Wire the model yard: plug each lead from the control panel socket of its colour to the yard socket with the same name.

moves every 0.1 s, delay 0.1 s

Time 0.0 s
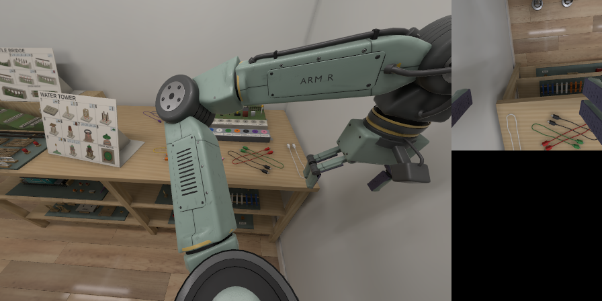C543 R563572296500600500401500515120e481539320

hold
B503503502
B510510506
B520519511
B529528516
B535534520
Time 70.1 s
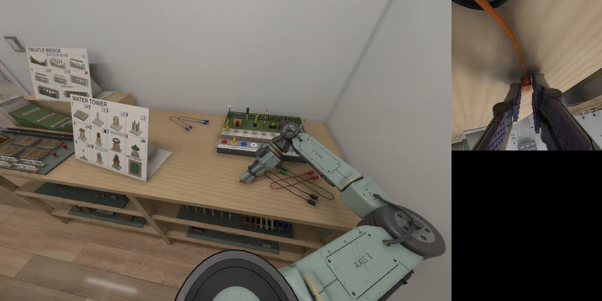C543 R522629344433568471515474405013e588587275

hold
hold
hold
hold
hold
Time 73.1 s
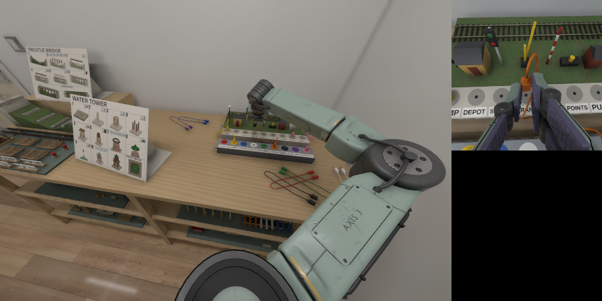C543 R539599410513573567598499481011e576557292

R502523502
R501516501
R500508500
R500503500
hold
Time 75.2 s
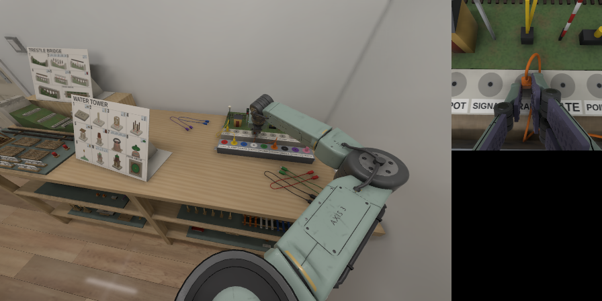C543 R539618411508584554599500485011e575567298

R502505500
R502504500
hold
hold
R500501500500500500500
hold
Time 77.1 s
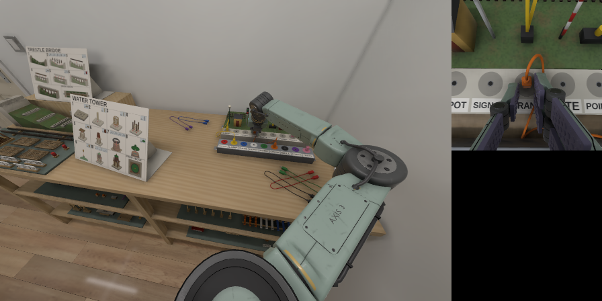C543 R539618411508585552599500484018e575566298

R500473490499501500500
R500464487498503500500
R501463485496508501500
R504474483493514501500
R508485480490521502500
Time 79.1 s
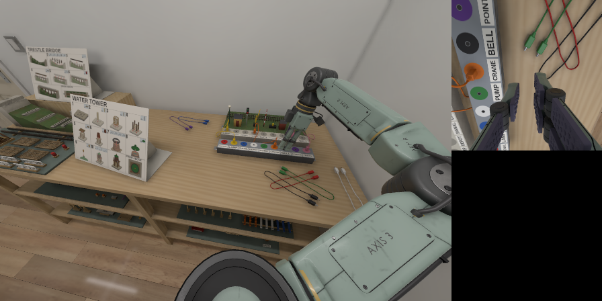C543 R561602363478597495480491403018e583555279

R516525472503528513500
R513522475504524511500
R509514483503517507500
R504507491501509504500
R501503497
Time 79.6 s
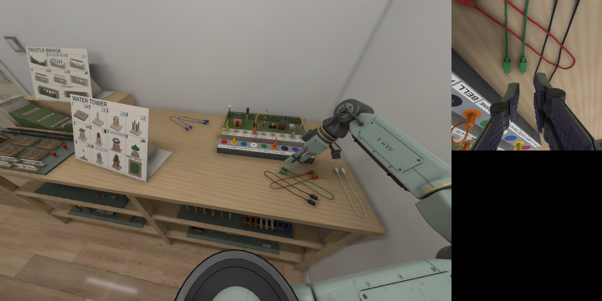C543 R568612351462592513444488418018e592564254

hold
hold
R500501500500500500500
R500503500501501502500e502510499
R501506500502502506500e503517496
R501514500504503514500
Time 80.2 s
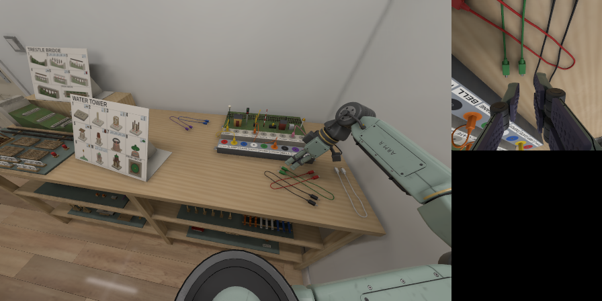C543 R568613350460591514443487419018e593567252

R502521501506505521500
R502524501507506523500
R501524500506505520500
R500521500504503512500
R500517501
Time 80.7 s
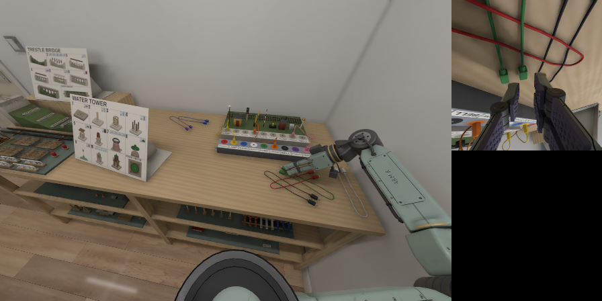C543 R569623350435572525442475422018e594587246

R498511501
R496506502500500500500
R494503504
R494504505500500500482
hold
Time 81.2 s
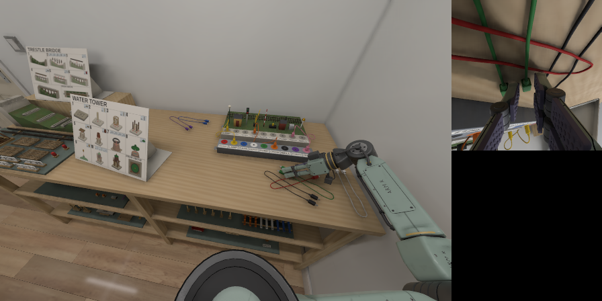C543 R568628351432568527443474422018e594591246

hold
hold
hold
hold
hold
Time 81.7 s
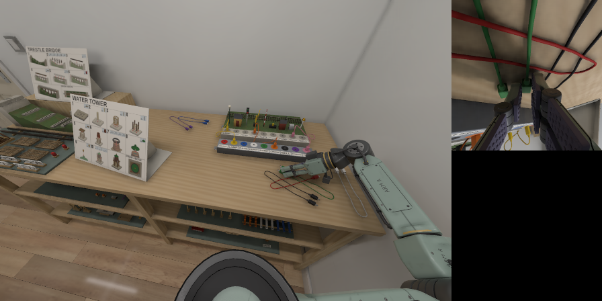C543 R567629352432569527443474422011e594592246

hold
hold
hold
R501498500499498499500
R503492498499495497500
R507479495497487492500
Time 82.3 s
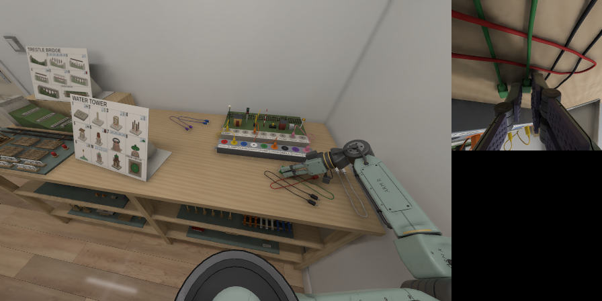C543 R567629352432569526443474422011e594591247

R510468492495479487500
R513459491495474483500
R514455489496471481500
R514455488497471481500e489448527
R514454487498471481500e486445519
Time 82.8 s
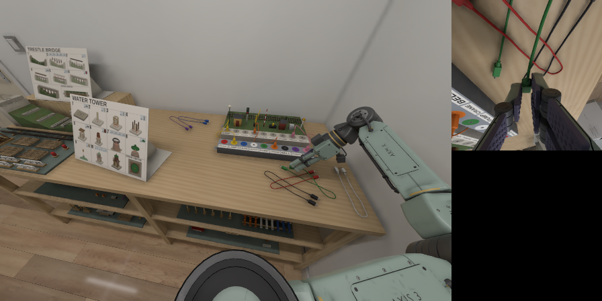C543 R572612348446584499469479407011e592572260

R515454486500471480500e486450510
R515455486502471481500e487459502
R514456486504471481500
R515456485506472481500
R515455483508472482500
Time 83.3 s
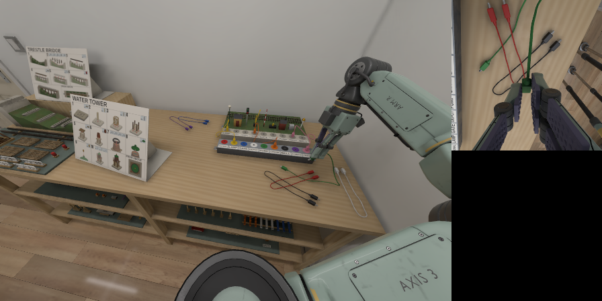C543 R580589341484597482514484402011e586549264

R515457483509473483500e498486473
R516457483510472484500e504501473
R517457483512473485500e506507470
R516456484513474487500e505507468
R514454485514474487500e501501464
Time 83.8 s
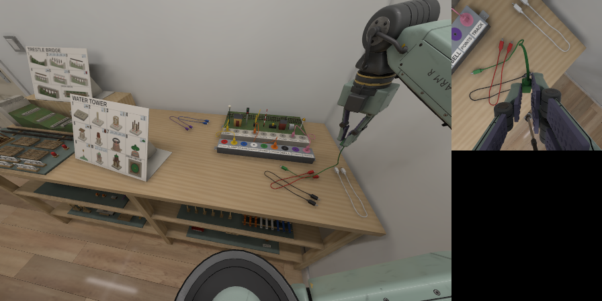C543 R588566332519598502556490418011e585543249

R509452490515475489500e498498467
R505449494515476491500
R503445496516476493500
R502445497517477494500
R502445497517477495500
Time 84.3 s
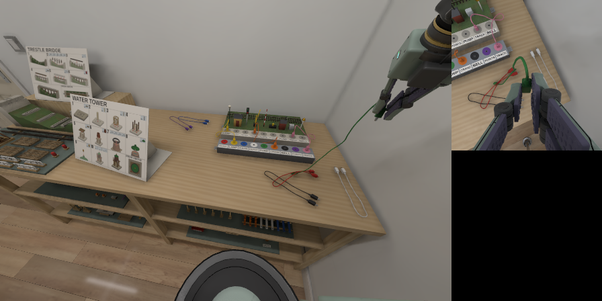C543 R592539327528588539586495448011e585543235

R501447498517478496500
R496455500515481498500
R488467502511485500500
R478482504506492500500
R469493505503497500500
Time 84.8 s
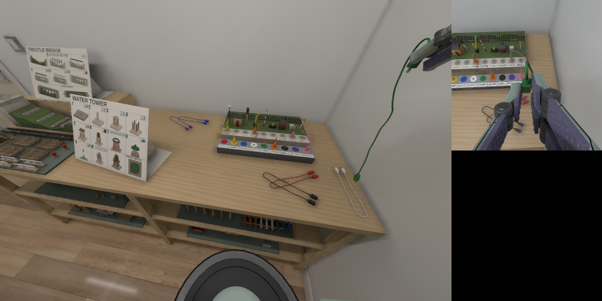C543 R591515326513572568598500481011e586545234

R464499505
R464500505
R464500505
R464500505e498494510
R463500505e500496516
